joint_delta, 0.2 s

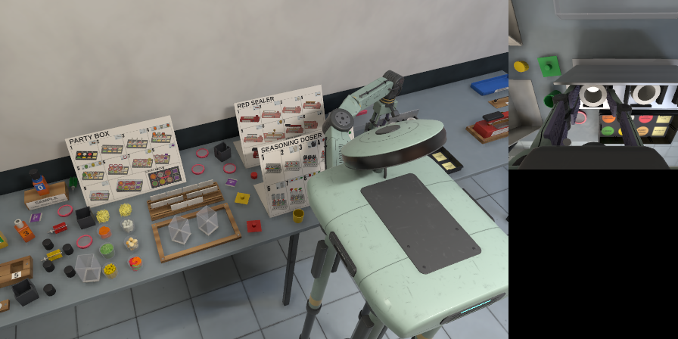R joints 16 109 101 57 -112 -92 -72, 690 -457 921, 0 0 -100, 0 -100 0, 46. Torso joints 611. Base. Camera -423 574 2107, 65 -25 -72, -35 -94 0

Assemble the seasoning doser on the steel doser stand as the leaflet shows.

R500500500500500500500511 B500500500
